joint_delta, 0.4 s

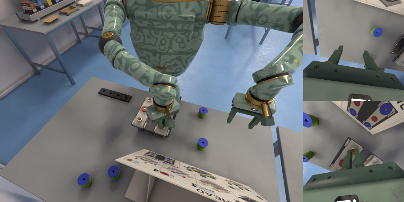R joints 88 -9 -90 52 115 -103 54, 522 78 119, 1 0 -100, 65 -76 0, 11. L joints 113 61 -115 99 124 -94 56, 479 360 168, 1 1 -100, -13 -99 -1, 62. Torso joints 353. Base. Camera 855 129 655, -63 -17 -76, -24 97 -3

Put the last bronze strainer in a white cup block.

R500497500493501499497513 B500500500
